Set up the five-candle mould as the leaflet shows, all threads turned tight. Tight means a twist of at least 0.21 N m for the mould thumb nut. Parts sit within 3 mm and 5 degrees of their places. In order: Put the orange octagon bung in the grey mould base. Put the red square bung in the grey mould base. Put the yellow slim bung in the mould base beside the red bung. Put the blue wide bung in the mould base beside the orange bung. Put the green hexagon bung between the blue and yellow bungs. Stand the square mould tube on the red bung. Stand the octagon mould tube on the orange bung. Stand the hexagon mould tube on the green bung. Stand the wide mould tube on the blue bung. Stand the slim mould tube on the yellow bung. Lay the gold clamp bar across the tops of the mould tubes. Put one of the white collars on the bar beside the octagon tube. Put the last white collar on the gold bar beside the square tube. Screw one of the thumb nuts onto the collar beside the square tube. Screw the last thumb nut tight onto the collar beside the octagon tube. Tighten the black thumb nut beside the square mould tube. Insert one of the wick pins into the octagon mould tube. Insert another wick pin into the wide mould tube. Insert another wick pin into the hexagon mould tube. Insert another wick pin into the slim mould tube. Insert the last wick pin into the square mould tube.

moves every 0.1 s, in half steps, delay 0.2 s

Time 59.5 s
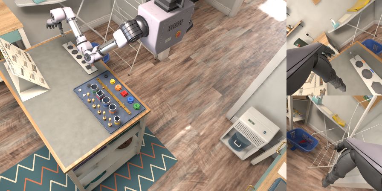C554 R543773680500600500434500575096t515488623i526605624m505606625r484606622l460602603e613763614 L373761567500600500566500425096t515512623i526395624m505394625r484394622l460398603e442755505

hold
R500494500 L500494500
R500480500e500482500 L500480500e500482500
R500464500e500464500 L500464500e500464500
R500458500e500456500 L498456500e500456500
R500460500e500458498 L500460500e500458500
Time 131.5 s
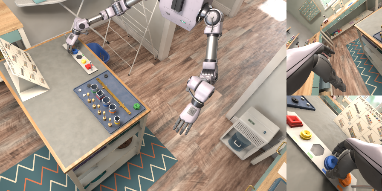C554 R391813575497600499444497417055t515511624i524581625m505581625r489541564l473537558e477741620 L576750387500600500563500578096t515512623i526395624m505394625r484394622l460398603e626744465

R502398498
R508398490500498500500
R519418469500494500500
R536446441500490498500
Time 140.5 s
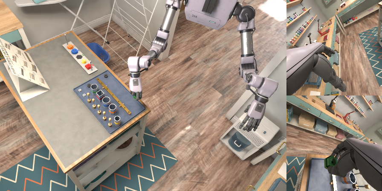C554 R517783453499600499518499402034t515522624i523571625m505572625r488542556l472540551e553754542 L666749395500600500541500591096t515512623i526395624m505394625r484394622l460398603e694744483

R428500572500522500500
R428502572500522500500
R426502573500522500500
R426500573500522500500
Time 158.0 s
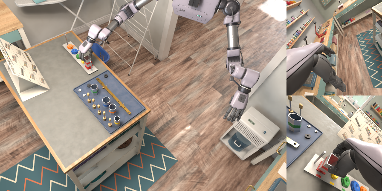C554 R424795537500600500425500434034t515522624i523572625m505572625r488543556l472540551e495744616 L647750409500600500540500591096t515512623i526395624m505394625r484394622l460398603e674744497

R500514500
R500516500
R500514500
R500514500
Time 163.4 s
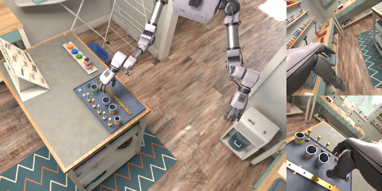C554 R471782460500600500425500434056t515511624i524582625m505583625r489540566l473538559e532745544 L647750408500600500540500591096t515512623i526395624m505394625r484394622l460398603e675744496

B533532501
B527525501
B515514500
hold
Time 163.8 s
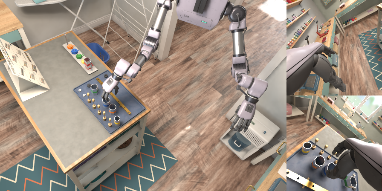C554 R477782443501600500425500433056t515511624i524582625m505583625r489540566l473538559e538745528 L653749391500600500540500591096t515512623i526395624m505394625r484394622l460398603e681744480

hold
hold
hold
hold
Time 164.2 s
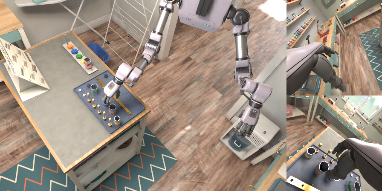C554 R479782438500600500425500434056t515511624i524582625m505583625r489540566l473538559e540745522 L655750387500600500540500591096t515512623i526395624m505394625r484394622l460398603e682744474

hold
R500528498
R500556498
R500558500
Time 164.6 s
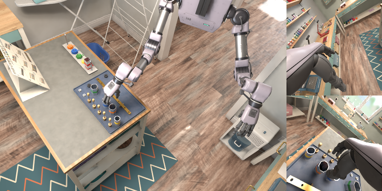C554 R479783438500600500425500434056t515511624i524582625m505583625r489540566l473538559e540745523 L655750387500600500540500591096t515512623i526395624m505394625r484394622l460398603e682744475

R500538498
R500524498
R500514498
hold
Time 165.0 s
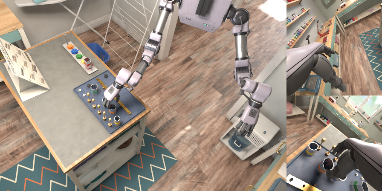C554 R479794438501600500425500434056t515511624i524582625m505583625r489540566l473538559e540746523 L655750387500600500540500591096t515512623i526395624m505394625r484394622l460398603e682744475

hold
hold
hold
R500520502
R500538502
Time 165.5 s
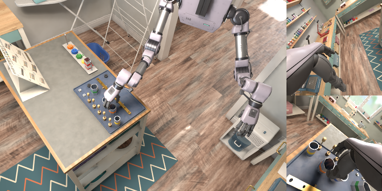C554 R479794438501600500425500434056t515511624i524582625m505583625r489540566l473538559e540746523 L655750387500600500540500591096t515512623i526395624m505394625r484394622l460398603e682744475

R500540502
R498534500500502502500
R500520500
R502506500500500500500
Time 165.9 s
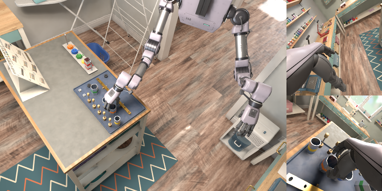C554 R479802438500600500425500434056t515511624i524582625m505583625r489540566l473538559e539746523 L655750387500600500540500591096t515512623i526395624m505394625r484394622l460398603e682744475

hold
Rt500503500i500498500m500498500
Rt500506500i500495500m500495500
hold
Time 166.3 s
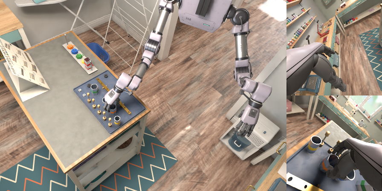C554 R479803438500600500425500434055t515512624i524582625m505582625r489540566l473538559e540745523 L655750387500600500540500591096t515512623i526395624m505394625r484394622l460398603e682744475

Rt500504500i500495500m500495500
Rt500504500i500495500m500495500
Ri500495500m500495500
Rt500501500i500500501m500499500
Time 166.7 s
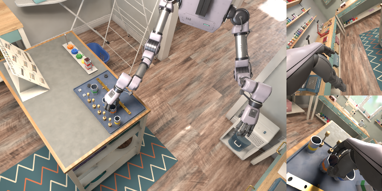C554 R479803438500600500425500434045t515517624i523577625m505577625r489540566l473538559e540745523 L655750387500600500540500591096t515512623i526395624m505394625r484394622l460398603e682744475

Rt501516497i500494499m500494498r500500499l500500499
Rt503532491i499485496m500487495r500500497l500500497
Rt504541485i498479494m500481493
Rr500500497l500500498
Rt504541485i498478494m500479493r500500497l500500498
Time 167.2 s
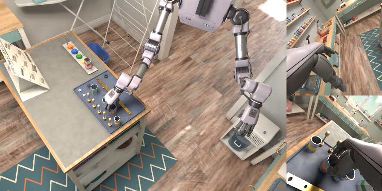C554 R479803438500600500425500434040t515519624i523575625m505575625r489540564l473538557e540745523 L655750387500600500540500591096t515512623i526395624m505394625r484394622l460398603e682744475

Rl500500498
Rr500500497l500500498
hold
R500496500t506541484r500501497l500501498
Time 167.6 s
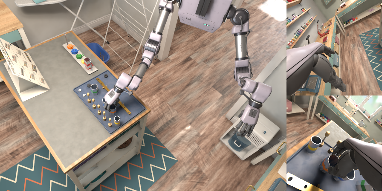C554 R479803438500600500425500434040t514520624i523574625m505575625r489540560l473538554e540745523 L655750387500600500540500591096t515512623i526395624m505394625r484394622l460398603e682744475

R500472500
R500442498
R498412498r500501499l500501499
R498398500
